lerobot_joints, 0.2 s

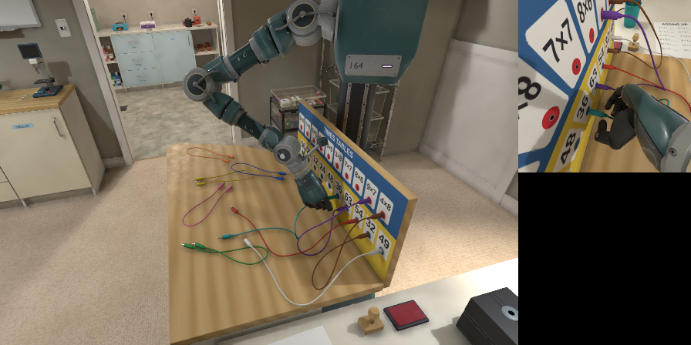R joints 26 62 -96 123 20 -26 74, 175 -56 74, -49 39 -78, 84 44 -31, 12, tips 17 28 106, 17 66 108, 6 43 74, -10 40 66, -21 39 59. Torso joints 858. Base. Camera 963 -49 689, -80 -24 -55, -26 96 -4
{"j1.pos": 26.4, "j2.pos": 62.0, "j3.pos": -96.4, "j4.pos": 123.0, "j5.pos": 19.7, "j6.pos": -26.3, "j7.pos": 73.5, "grip.pos": 12, "thumb_x.pos": 17.2, "thumb_y.pos": 28.0, "thumb_z.pos": 106.5, "index_x.pos": 17.3, "index_y.pos": 66.1, "index_z.pos": 108.0, "middle_x.pos": 6.5, "middle_y.pos": 43.3, "middle_z.pos": 74.5, "ring_x.pos": -9.6, "ring_y.pos": 40.2, "ring_z.pos": 65.8, "little_x.pos": -21.0, "little_y.pos": 39.1, "little_z.pos": 59.3, "t1.pos": 858.0, "forward.pos": 0.0, "left.pos": 0.0, "turn_left.pos": 0.0}

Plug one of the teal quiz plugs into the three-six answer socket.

{"j1.pos": 25.6, "j2.pos": 62.1, "j3.pos": -95.8, "j4.pos": 123.1, "j5.pos": 18.9, "j6.pos": -26.3, "j7.pos": 74.3, "grip.pos": 6, "thumb_x.pos": 18.2, "thumb_y.pos": 32.0, "thumb_z.pos": 106.4, "index_x.pos": 18.3, "index_y.pos": 61.3, "index_z.pos": 108.0, "middle_x.pos": 6.5, "middle_y.pos": 43.2, "middle_z.pos": 74.9, "ring_x.pos": -9.6, "ring_y.pos": 40.4, "ring_z.pos": 65.8, "little_x.pos": -20.8, "little_y.pos": 39.1, "little_z.pos": 59.0, "t1.pos": 858.0, "forward.pos": 0.0, "left.pos": 0.0, "turn_left.pos": 0.0}
